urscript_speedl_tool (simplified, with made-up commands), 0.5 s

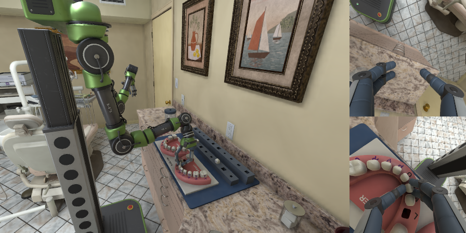R 42 568 735, -34 88 -34, -92 -23 32, 6, tips 0 -11 144, 12 11 147, -12 13 145. L -379 366 1440, 2 99 10, -65 -7 76, 50, tips 0 34 146, 12 -33 146, -12 -33 146. Base. Camera 634, 0 37 93, 100 -1 0

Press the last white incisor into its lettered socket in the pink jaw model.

right: speedl(in_tool([-0.006, -0.002, 0.013, 0.00, 0.00, 0.00]), a=5)
right: rq_move(255)
right: set_thumb([0.000, 0.022, -0.014])
right: set_index([0.000, -0.016, -0.010])
right: set_middle([0.000, -0.016, -0.007])
left: speedl(in_tool([0.001, 0.000, 0.000, 0.00, 0.00, 0.00]), a=5)
left: rq_move(155)
left: set_thumb([0.000, 0.000, 0.000])
left: set_index([0.000, 0.000, 0.000])
left: set_middle([0.000, 0.000, 0.000])
set_base([0.000, 0.000, 0.000])
